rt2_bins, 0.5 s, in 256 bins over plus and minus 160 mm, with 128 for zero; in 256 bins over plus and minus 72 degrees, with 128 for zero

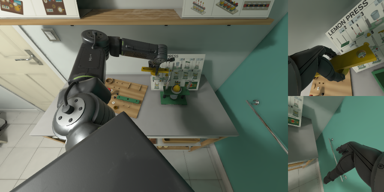R 520 -229 405, 0 0 -100, 100 0 0, 81, tips 13 -10 103, 18 89 104, 3 90 105, -11 90 102, -24 88 86. L 537 422 232, 0 -1 -100, -51 -86 1, 54, tips 12 -7 104, 20 -73 105, 5 -73 105, -9 -35 48, -18 -34 43. Base. Head 48 52. Camera 104 57 661, 41 46 -79, 74 -67 0

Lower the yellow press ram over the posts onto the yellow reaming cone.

0 128 127 128 128 128 128 0 128 128 128 128 128 128 128 128 128 128 128 128 128 128 128 167 55 175 128 128 134 131 128 133 130 128 125 128 128 125 129 128 127 127 128 127 127 128 128 128 128 128
